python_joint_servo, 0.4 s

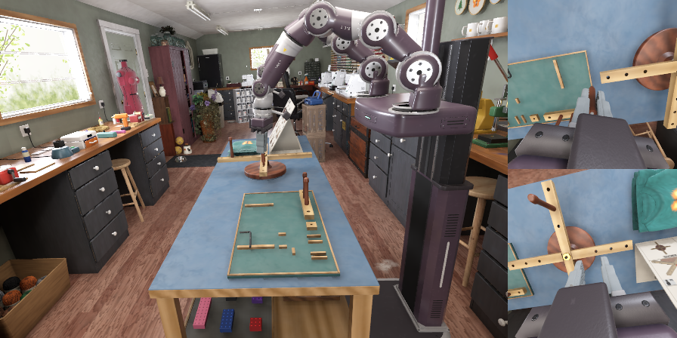R joints 16 47 -4 97 5 32 -20, 535 -312 234, 17 0 -99, 1 -100 0, 32. L joints -19 44 17 79 0 35 0, 521 27 188, 8 -3 -100, -33 -94 0, 15. Torso joints 872. Base. Camera 466 1061 484, 8 -94 -34, -100 -6 -7
right.servo_j([0.273, 0.816, -0.075, 1.687, 0.084, 0.553, -0.347])
right.gripper.move(0.032)
left.servo_j([-0.340, 0.765, 0.295, 1.385, -0.001, 0.605, 0.000])
left.gripper.move(0.015)
torso.move(0.872)
base.move(0.000, 0.000, 0.000)

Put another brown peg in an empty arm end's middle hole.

right.servo_j([0.272, 0.813, -0.074, 1.690, 0.082, 0.551, -0.344])
left.servo_j([-0.490, 0.923, 0.230, 1.193, 0.016, 0.693, -0.005])
left.gripper.move(0.000)
